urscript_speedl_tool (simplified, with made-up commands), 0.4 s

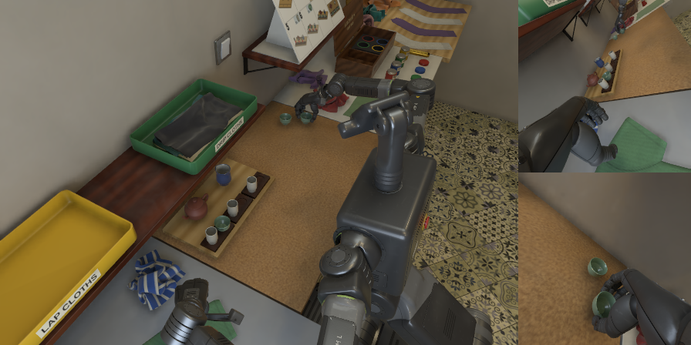R 198 1017 1312, -3 100 2, -87 -3 50, 44, tips 15 18 124, 21 76 125, 4 79 125, -13 75 122, -27 77 109. L -144 922 425, -1 99 10, 8 10 -99, 46, tips 15 -16 124, 21 -77 125, 4 -78 125, -13 -78 122, -28 -80 109. Base. Camera 1047, 0 72 70, 100 0 0

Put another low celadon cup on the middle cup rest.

right: speedl(in_tool([0.000, 0.000, 0.000, 0.00, 0.00, 0.00]), a=5)
right: rq_move(187)
right: set_thumb([0.002, 0.035, -0.007])
right: set_index([-0.001, -0.016, -0.002])
right: set_middle([0.000, -0.006, -0.002])
right: set_ring([0.000, -0.003, 0.000])
right: set_little([0.000, -0.003, 0.000])
left: speedl(in_tool([0.000, 0.000, 0.000, 0.00, 0.00, 0.00]), a=5)
left: rq_move(132)
left: set_thumb([0.000, 0.000, 0.000])
left: set_index([0.000, 0.000, 0.000])
left: set_middle([0.000, 0.000, 0.000])
left: set_ring([0.000, 0.000, 0.000])
left: set_little([0.000, 0.000, 0.000])
set_base([0.000, 0.000, 0.000])
